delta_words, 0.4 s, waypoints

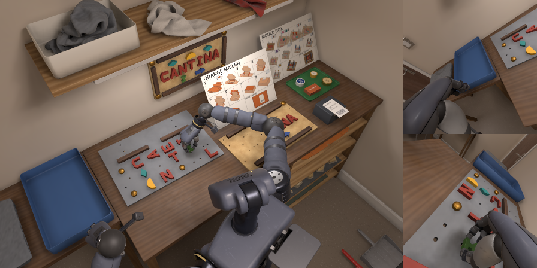R -86 1207 925, 0 100 0, -85 0 -53, 9, tips 15 29 124, 16 63 125, 7 43 70, -10 40 61, -21 40 55. L -325 994 385, 0 100 0, 74 0 -67, 96, tips 15 12 123, 21 -106 124, 4 -106 125, -13 -107 122, -28 -104 102. Base. Camera 1246, -2 76 65, 100 3 0

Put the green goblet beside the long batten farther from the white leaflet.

R right 52 up 37 away 2 tipaway 0 close 9t501514496i502486495m500500496r500501497l500501498 L right 0 tipaway 0 B500500500
